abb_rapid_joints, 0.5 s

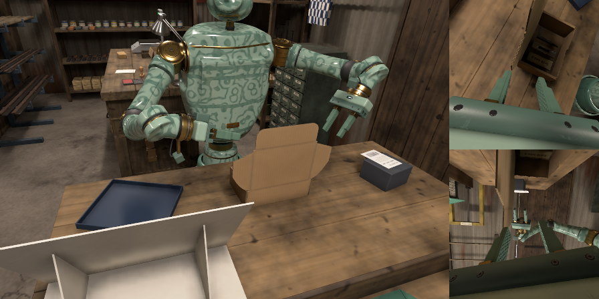R joints 55 35 -21 81 146 -103 133, 553 -172 244, 1 96 -29, -96 -8 -28, 50. L joints 86 45 -66 88 128 -91 -12, 573 166 218, 12 -57 -81, -98 -20 0, 44. Torso joints 287. Base. Camera 1201 -439 583, -82 31 -48, 35 94 2
T_ROB_R: MoveAbsJ [54.7,35.3,-21.4,81.5,145.5,-102.7,133.0], vmax, fine, tool0;
T_ROB_R: g_MoveTo 49.9;
T_ROB_L: MoveAbsJ [86.3,44.9,-66.0,88.1,128.5,-90.6,-11.7], vmax, fine, tool0;
T_ROB_L: g_MoveTo 44.4;
Set_torso [287.3];
Set_base [0.0,0.0,0.0];

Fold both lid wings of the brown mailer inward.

T_ROB_R: MoveAbsJ [55.1,27.9,-21.1,65.3,154.5,-99.6,134.3], vmax, fine, tool0;
T_ROB_L: MoveAbsJ [88.4,35.6,-65.6,70.1,137.4,-102.7,-26.7], vmax, fine, tool0;
